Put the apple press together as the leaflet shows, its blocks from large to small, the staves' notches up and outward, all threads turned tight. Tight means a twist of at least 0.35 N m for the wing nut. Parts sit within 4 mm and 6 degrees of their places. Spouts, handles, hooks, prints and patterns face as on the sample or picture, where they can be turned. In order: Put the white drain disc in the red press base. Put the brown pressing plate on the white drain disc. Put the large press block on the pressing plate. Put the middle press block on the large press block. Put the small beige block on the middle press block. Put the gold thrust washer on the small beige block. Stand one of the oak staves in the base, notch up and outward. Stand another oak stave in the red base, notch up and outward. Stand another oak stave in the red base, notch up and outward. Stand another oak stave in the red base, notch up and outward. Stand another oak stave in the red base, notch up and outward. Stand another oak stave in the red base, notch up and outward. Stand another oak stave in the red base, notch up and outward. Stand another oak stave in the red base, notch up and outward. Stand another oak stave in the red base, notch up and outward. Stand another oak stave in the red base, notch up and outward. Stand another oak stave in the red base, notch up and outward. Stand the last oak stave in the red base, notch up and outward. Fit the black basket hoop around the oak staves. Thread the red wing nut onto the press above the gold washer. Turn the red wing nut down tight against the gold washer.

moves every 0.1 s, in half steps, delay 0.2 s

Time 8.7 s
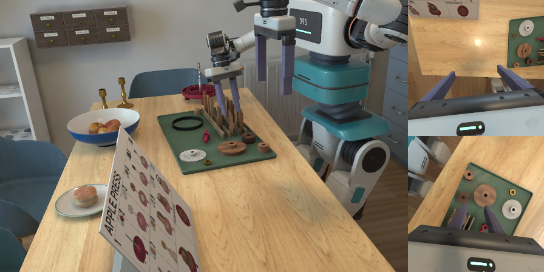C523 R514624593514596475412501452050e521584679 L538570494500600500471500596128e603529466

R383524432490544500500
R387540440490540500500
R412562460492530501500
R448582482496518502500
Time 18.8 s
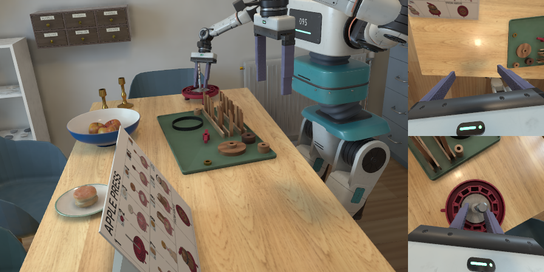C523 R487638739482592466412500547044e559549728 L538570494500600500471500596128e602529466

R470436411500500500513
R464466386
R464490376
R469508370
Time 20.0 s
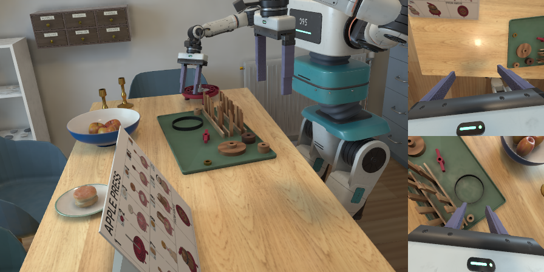C523 R474626673481592466412499548057e555555726 L538570494500600500471500596128e602529466

R528516372
R537516374498502499500
R543518376
R547518377
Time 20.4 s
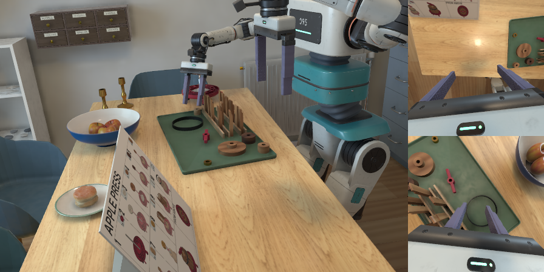C523 R479630641481592467413499549057e546568719 L538570494500600500471500596128e602529466

R555518380
R560516382500502500500
R565516386
R570516390
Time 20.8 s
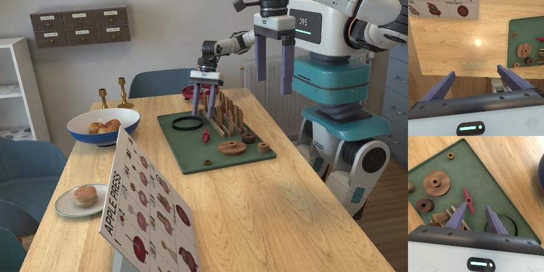C523 R490634614481592467413500549057e536581706 L538570494500600500470500596128e602529466

R575518393
R575520403
R566522417499502502500
R548522444
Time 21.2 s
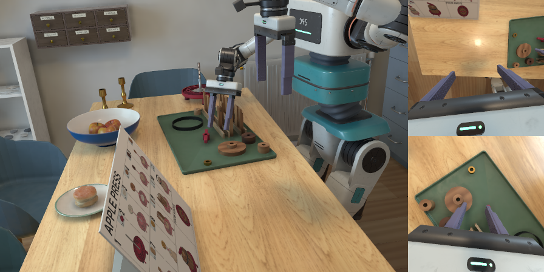C523 R503637593480592467413500550057e530593687 L538570494500600500470500596128e602529466

R529518469
R511510489
hold
R500500500
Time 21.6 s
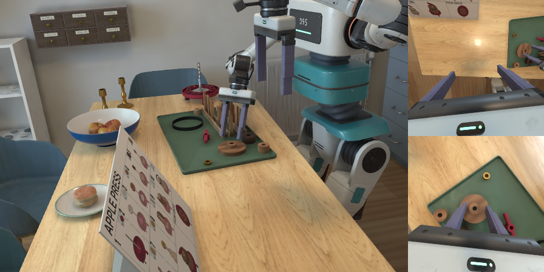C523 R514642579479592467414499551057e530599675 L538570494500600500471500596128e602529466

hold
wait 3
R500514500
R500526500500500497500
R502532501
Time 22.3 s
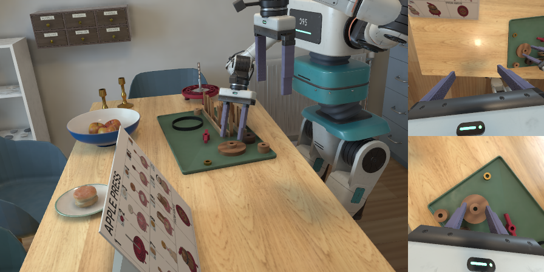C523 R514642579479592466414499551057e530600674 L538570494500600500470500596128e602529466

R502530501
R500518500
hold
hold
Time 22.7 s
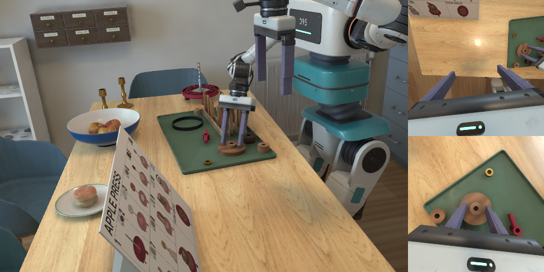C523 R515649579481592467414500551057e532601675 L538570494500600500470500596128e603529466

R501500498500500500460
R501500498500500500460
R500500500500500500460
R500500500500500500460
R500500500500500500490
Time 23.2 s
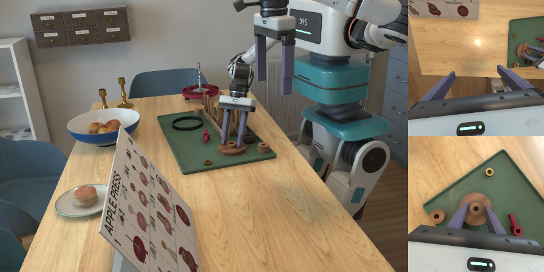C523 R515649579481592466414500551040e532601675 L538570494500600500470500596128e603529466

R500500500500500500490
R500500500500500500490
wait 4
R500484500
R500464500
R500434500
R498410506
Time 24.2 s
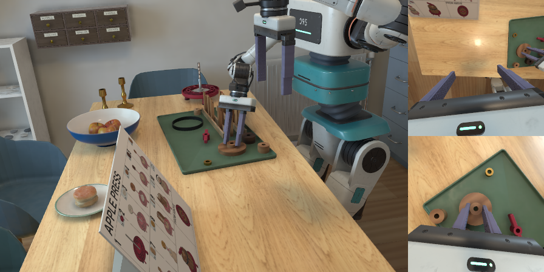C523 R515649579481592467414500551037e532601675 L538570494500600500471500596128e602529466

R487402533
R475410564
R466430593500498500500
R462452612
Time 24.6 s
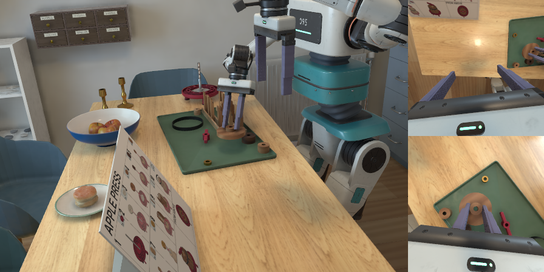C523 R514631582480592466414500551037e527595675 L538570493500600500470500596128e603529466

R460468621
R461478622
R464480621
R466480623501498498500
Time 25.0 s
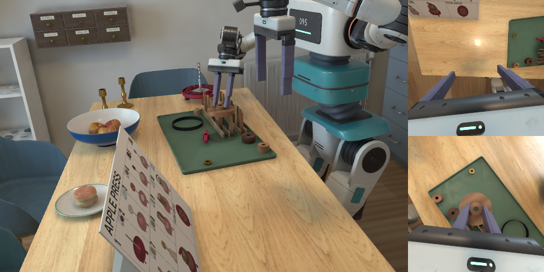C523 R506619605481592466413500550037e531584697 L538570494500600500471500596128e603529466

R467480624
R469480625
R472480625502500501500
R473480626502498501500
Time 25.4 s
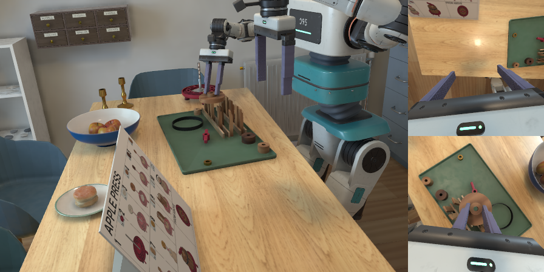C523 R499614632482592466413501549037e546567720 L538570494500600500470500596128e603529466

R475478627
R477478628
R479478628
R481478627
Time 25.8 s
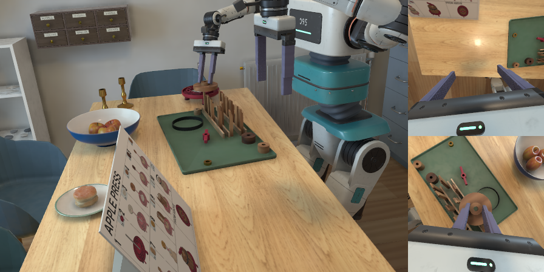C523 R493610659482592466412501548037e564537728 L538570494500600500470500596128e603529466

R483478626
R488480627503498500500
R489480628
R491482627502498501500
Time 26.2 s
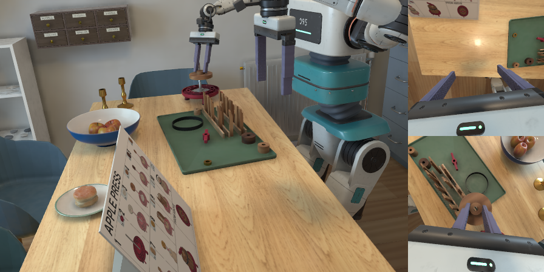C523 R489605687482592465413501548037e572527728 L538570494500600500470500596128e603529466

R492482625
R495484625
R495488618
R496494603503498500500
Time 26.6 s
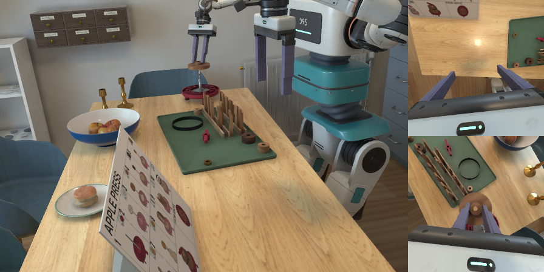C523 R487601715481592465412500547037e573528729 L538570494500600500471500596128e603529466

R499502573
R500510543
R499508517
hold
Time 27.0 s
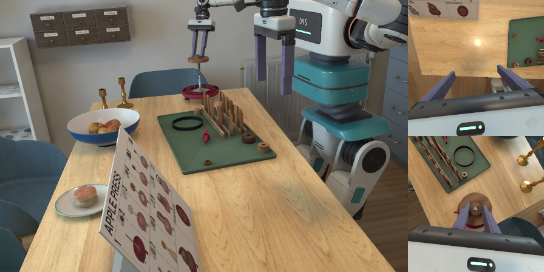C523 R486599737482592465411500546037e567535729 L538570494500600500471500596128e603529466

R500500500
hold
R500500500498500499500
hold
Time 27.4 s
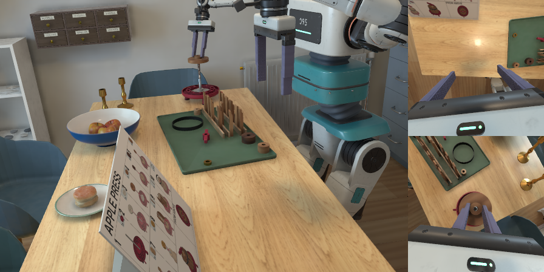C523 R486600739482592466411500546037e566536729 L538570494500600500470500596128e603529466

hold
hold
R501504498
R502510497502500501500
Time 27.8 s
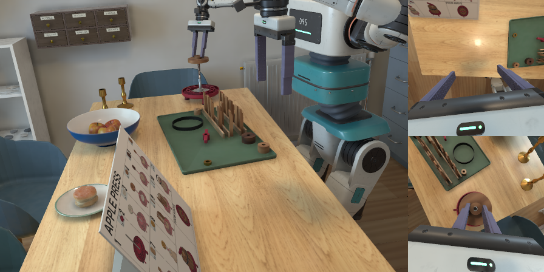C523 R486600739482592466411500546037e566537729 L538570494500600500471500596128e602529466

R502516497
R501518498
hold
hold
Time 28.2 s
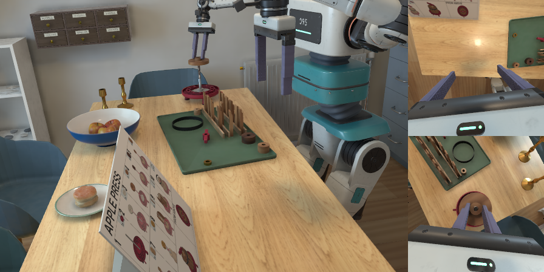C523 R487602738482592466411500547037e567536729 L538570494500600500471500596128e602529466

hold
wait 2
R500516500
R500534500
R500560500
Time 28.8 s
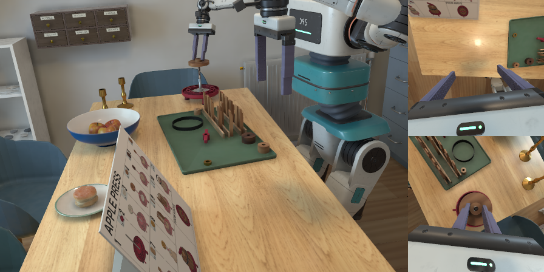C523 R487604738482592466411499546037e567536729 L538570494500600500471500596128e602529466

R501582498498500499500
R501594498
R501594498
R501580498
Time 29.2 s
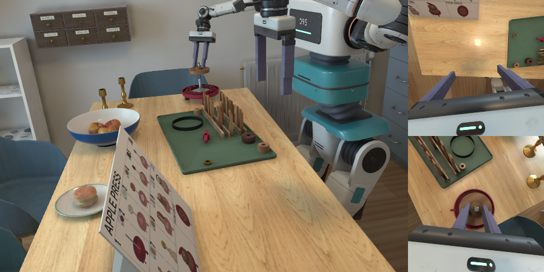C523 R486616738482592466412500547037e565539729 L538570494500600500471500596128e603529466

R501560498
R501536498
R501520498
hold
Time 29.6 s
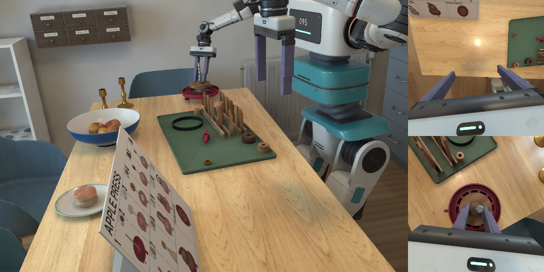C523 R487633738482592466412500547037e561545729 L538570494500600500471500596128e603529466

R501502498500500500515
hold
hold
R500502500
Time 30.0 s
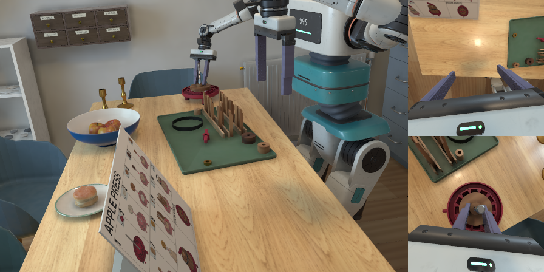C523 R486635738481592466412500547037e561546728 L538570494500600500470500596128e603529466

hold
hold
hold
R500484500
R498466496
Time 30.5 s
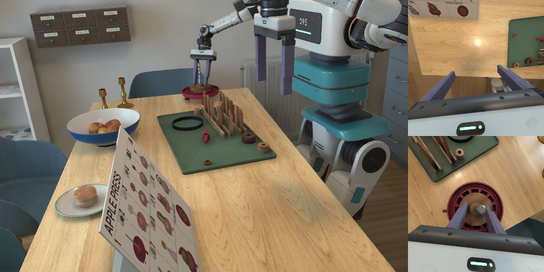C523 R487636738482592466412500547052e561547728 L538570494500600500470500596128e603529466

R494446475
R486436446501500498500
R480446414504500498500
R478466387504502498523
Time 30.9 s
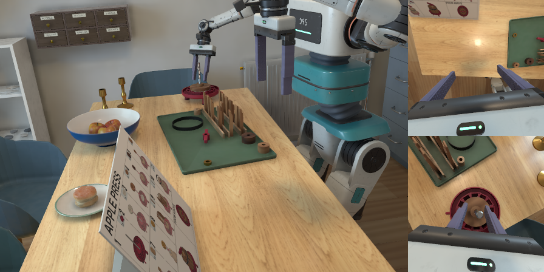C523 R486627735482592466412500547052e563543729 L538570494500600500471500596128e602529466

R481482374
R485492372501500498500e497510500
R492498370502500497500
R497498369502502497500
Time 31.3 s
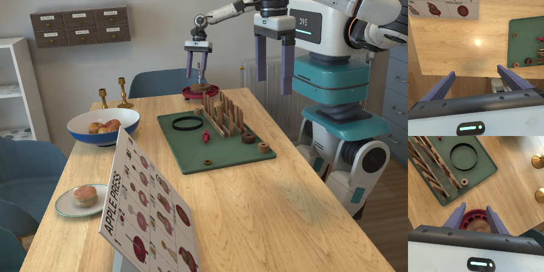C523 R481620710483594469412499547072e565537729 L538570494500600500470500596128e602529466

R506500371502502497500
R513500371504502498500
R519498373
R527498374501502498500
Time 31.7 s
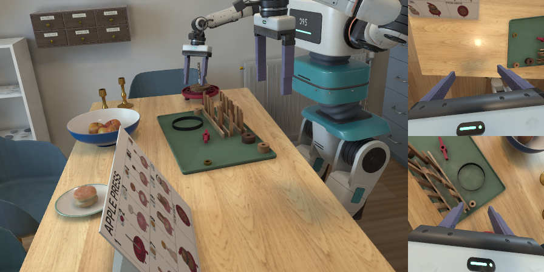C523 R481620685484595472412500548075e561543728 L538570494500600500470500596128e602529466

R535498376502502497500
R544500377502500497500
R553500382502500497500
R560500387502502497500
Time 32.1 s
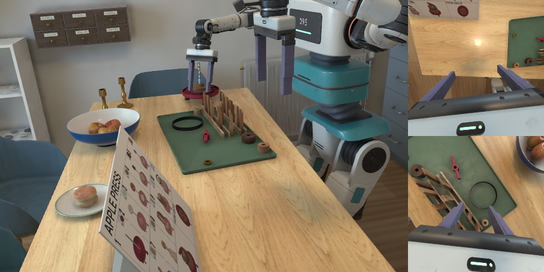C523 R487620658485596475413499549075e553556725 L538570494500600500470500596128e602529466

R566498389504502498500e438558440
R573500392504502498500
R578500396502502497500
R584502401504500495500
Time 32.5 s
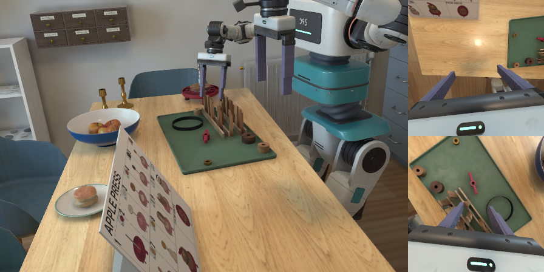C523 R501620630486597478413499550075e540571714 L538570494500600500471500596128e602529466

R588506406504500495500e445540402
R590516410e447512406
R586540422502502497500e460510418
R576566437e485532428
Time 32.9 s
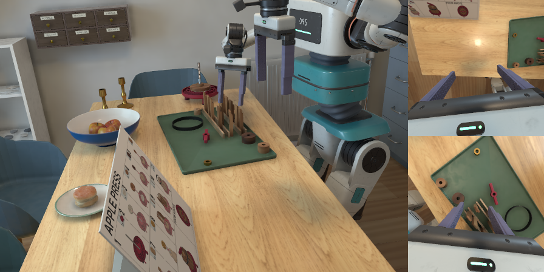C523 R517620611488597481413499550075e527581694 L538570494500600500471500596128e602529466

R547586463
R517594488
R502574501
R499548502
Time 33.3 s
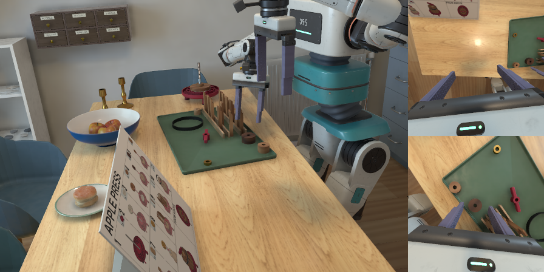C523 R532636597489598483414499551075e522587679 L538570493500600500470500596128e602529466

R500522500
hold
R499500502
hold
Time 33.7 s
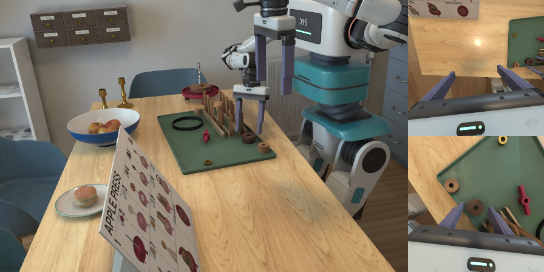C523 R532645597489598482414500551075e526591682 L538570494500600500471500596128e602529466

hold
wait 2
R500512500
R500526500
R500532500
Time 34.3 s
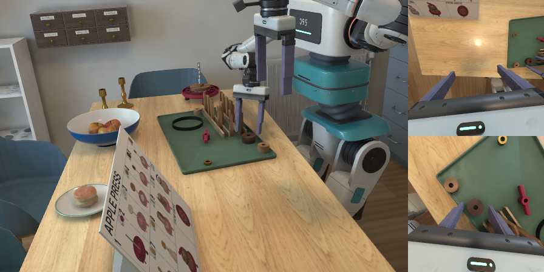C523 R532645597489598482414500551075e526591682 L538570494500600500470500596128e602529466

R500530500
R500518500500498500500
hold
hold
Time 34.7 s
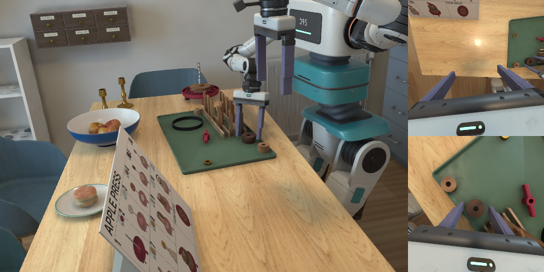C523 R532651597489598482414500551075e528593683 L538570494500600500470500596128e602529466

R500500500500500500460
R500500500500500500460
R500500500500500500460
R500500500500500500460
R500500500500500500490
